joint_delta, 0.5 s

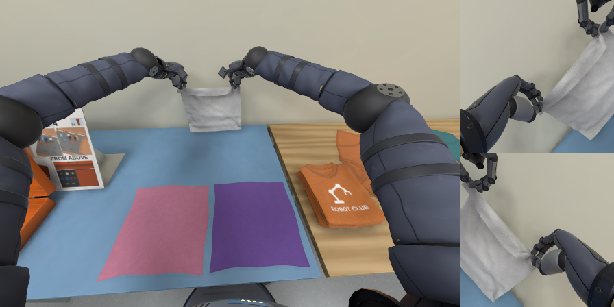R joints 100 16 -95 58 62 -42 36, 799 -58 261, 42 1 -91, 86 32 40, 0, tips 16 44 122, 23 58 125, 6 56 124, -10 43 56, -22 42 51. L joints 103 29 -101 63 70 -37 28, 798 171 260, 42 2 -91, -86 31 -39, 0, tips 16 -45 121, 23 -58 124, 6 -57 123, -10 -43 56, -22 -42 51. Torso joints 619. Base. Head -3 46. Camera 130 -4 532, 70 -4 -72, -5 -100 0

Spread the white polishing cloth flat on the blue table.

R460577487682311484689500t500506498i499495498m500497499r499500500l501499501 L470579482675280505713500t500497499i499502499m500502499r500500500l500500500 B500500500
